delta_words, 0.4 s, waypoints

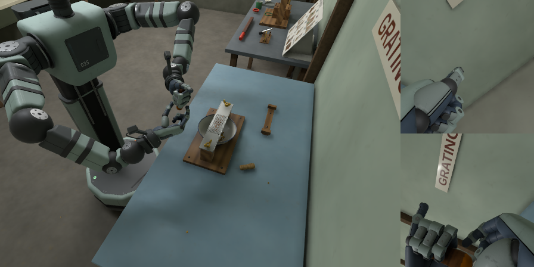R -60 466 523, 25 -45 86, 97 14 -21, 23, tips 12 14 104, 13 64 105, 5 37 61, -8 34 55. L -81 411 491, -42 -22 -88, -89 -9 45, 0, tips 46 -84 65, 19 -36 53, 4 -35 52, -10 -38 54. Base. Camera 751, 1 75 66, 100 -1 0

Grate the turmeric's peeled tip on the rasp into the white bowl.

R left 1 down 1 near 2 tipaway 0 open 1t500500500i500501500m500500502r500500500 L right 0t500500500i500499497m500499496r500500497 B500500500
